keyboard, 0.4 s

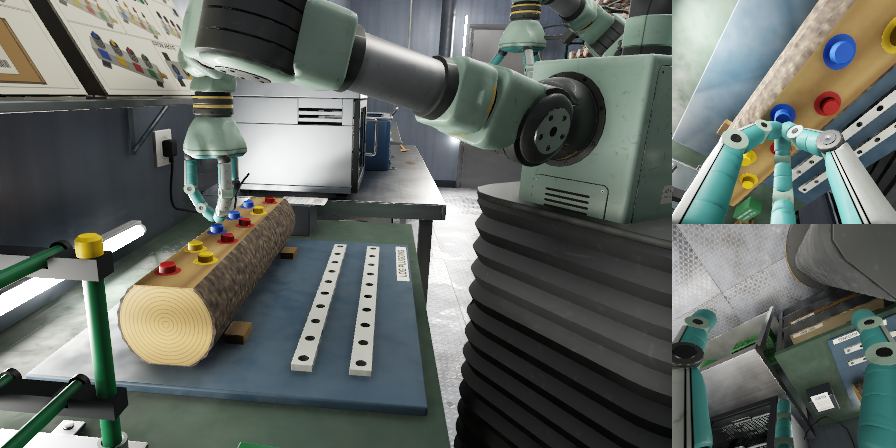R 392 -7 1080, 0 100 0, -88 0 -47, 142, tips 0 -82 147, 71 41 147, -71 41 147. L -183 184 738, 0 100 -1, 46 1 89, 0, tips 0 4 146, 5 -5 146, -6 -5 146. Base. Camera 331, 1 26 97, 100 -2 0

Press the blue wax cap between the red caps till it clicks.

R> d1 s1 L> f19 z14 thumb 0 5 5 index 7 -3 7 middle -7 -3 7
